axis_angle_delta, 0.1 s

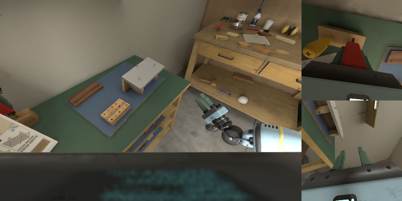R 471 -249 153, 84 51 19, -17 -9 98, 40. L 414 705 154, -1 2 -100, 70 -71 -2, 42. Base. Head 0 50. Camera 96 0 583, 64 0 -77, 0 -100 0

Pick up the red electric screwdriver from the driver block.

right position: 0.0 0.0 0.0
left position: 0.0 0.0 3.2; rotation: -1.00 0.03 -0.07 0.2; gripper: 3.2
base: 0.0 0.0 0.0
